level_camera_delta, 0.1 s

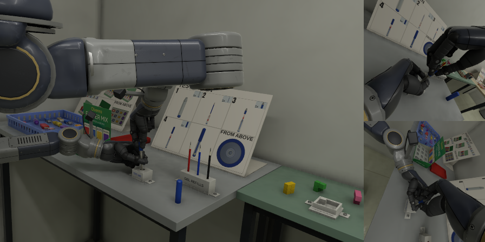R -101 276 894, 10 100 0, -51 5 86, 1, tips 15 38 123, 24 55 125, 5 53 125, -10 42 56, -22 42 51. L -89 331 889, 79 26 -55, -57 0 -82, 0, tips 17 -42 122, 18 -49 123, 6 -45 63, -10 -43 56, -22 -42 51. Base. Camera 1248, 2 22 98, 100 -8 0

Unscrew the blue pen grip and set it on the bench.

R500500501496460500499t498509497i498494498m500493497r500500500l501500501 L492500510500498500500t502472484i506530480m500500500r500500500l501500500 B500500500
